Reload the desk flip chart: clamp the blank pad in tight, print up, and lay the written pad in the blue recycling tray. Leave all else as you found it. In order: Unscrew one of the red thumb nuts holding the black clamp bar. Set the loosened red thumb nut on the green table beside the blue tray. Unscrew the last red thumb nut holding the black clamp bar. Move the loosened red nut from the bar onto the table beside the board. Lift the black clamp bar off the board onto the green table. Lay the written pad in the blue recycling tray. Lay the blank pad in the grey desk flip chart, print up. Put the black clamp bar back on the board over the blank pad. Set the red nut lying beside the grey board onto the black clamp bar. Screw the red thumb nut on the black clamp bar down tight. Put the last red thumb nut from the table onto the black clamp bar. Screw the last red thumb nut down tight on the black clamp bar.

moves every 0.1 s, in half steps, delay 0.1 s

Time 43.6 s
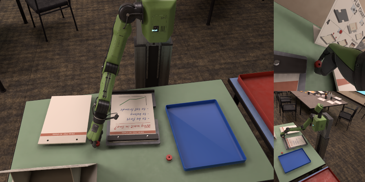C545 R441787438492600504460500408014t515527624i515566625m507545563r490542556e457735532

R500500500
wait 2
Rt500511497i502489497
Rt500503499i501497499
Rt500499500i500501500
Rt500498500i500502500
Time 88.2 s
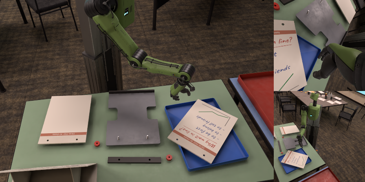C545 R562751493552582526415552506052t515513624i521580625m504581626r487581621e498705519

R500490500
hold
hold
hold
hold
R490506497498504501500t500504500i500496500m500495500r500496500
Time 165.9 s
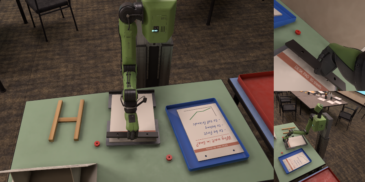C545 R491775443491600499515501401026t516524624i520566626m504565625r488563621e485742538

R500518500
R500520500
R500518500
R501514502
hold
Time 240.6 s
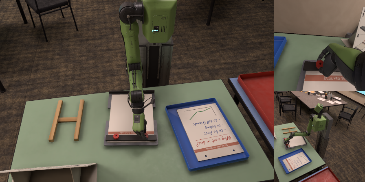C545 R508777443536593492469504405008t500533620i520567625m507545563r490543556e493743543

Rt501499499i499504500
Rt504488501i499509500m500499503r500499502
Rt509483503i498510500m500499506r500498506
Rt510487503i497506500m500500506r500497507
Rt508494502i497500500m500500506r500498506
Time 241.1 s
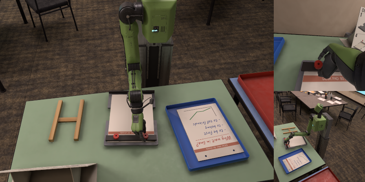C545 R507777443536593491468503405024t505522622i518578625m507544566r490542559e492743544

Rt505498501m500500505r500499504
Rt504499501m500499504
hold
Rm500500501
Rr500500501
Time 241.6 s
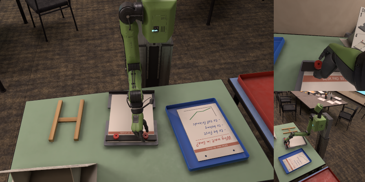C545 R507777443536593491468503405031t515515624i515578625m506543574r490540566e492743544

hold
R500496500t500493500i499508500
R499486498
R500468500t500493500i500507500
R500446504t500488500i500511500
R499426513i500510500
R496414523i500507500
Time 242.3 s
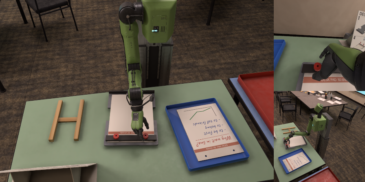C545 R507770443536593491468503405046t515505625i515589626m506543574r490540566e492743543

R495410532
R494414539t500499500
R495430536500500500500
R496454527
R500474517502500499500
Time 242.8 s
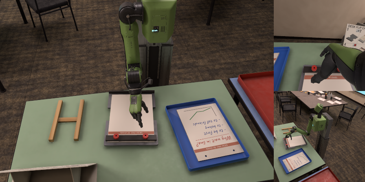C545 R505748452537593490468502405057t515498624i515596625m506543574r490540566e492743542

hold
R501498502
hold
R500500500
hold
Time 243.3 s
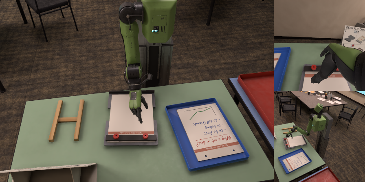C545 R505744454537593491468503405057t515498624i515596625m506543574r490540566e492742542

hold
hold
hold
hold
hold
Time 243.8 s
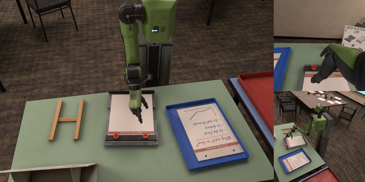C545 R505744454537593491468503405057t515498624i515596625m506543574r490540566e492742542

done
